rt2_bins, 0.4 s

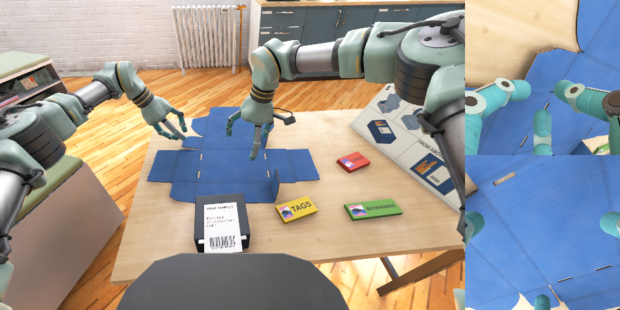R 591 -49 871, 4 14 -99, -58 81 10, 114, tips 0 -65 147, 56 32 147, -56 32 147. L 665 180 835, 6 -50 -87, 85 -43 30, 26, tips 0 21 147, 18 -11 147, -18 -10 147. Base. Head 0 44. Camera 109 1 1283, 71 0 -70, 0 -100 0

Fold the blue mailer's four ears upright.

0 120 136 112 114 136 70 50 128 128 128 128 128 128 128 128 128 128 128 128 128 128 128 209 128 128 128 128 128 128 128 128 128 128 128 128 128 128
